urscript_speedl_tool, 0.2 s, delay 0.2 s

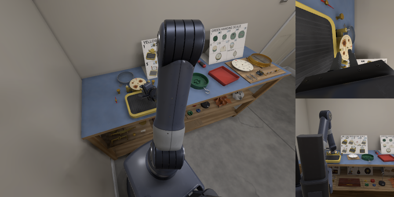R -36 567 525, -48 50 72, -38 -86 34, 24. Base. Camera 675, 0 79 61, 100 0 0

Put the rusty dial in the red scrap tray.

speedl(in_tool([-0.002, -0.003, -0.004, -0.02, 0.01, 0.03]), a=5)
rq_move(200)
set_base([0.000, 0.000, 0.00])
